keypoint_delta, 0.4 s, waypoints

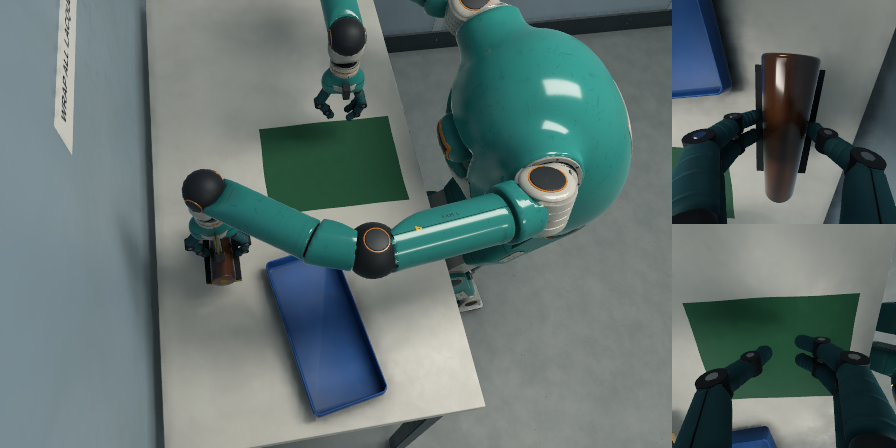R 63 1088 844, 0 100 1, 99 0 16, 24, tips 0 -22 146, 12 20 147, -12 20 147. L -177 1113 510, 0 100 0, -98 0 -20, 49, tips 0 33 145, 12 -33 147, -12 -34 147. Base. Camera 1197, 4 89 46, 100 -5 0

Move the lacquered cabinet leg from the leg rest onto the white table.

R502499503495500498504501499t500499500i500500500m500500500 L502497503514500502486500496t500480494i500516496m500517496 B444454503
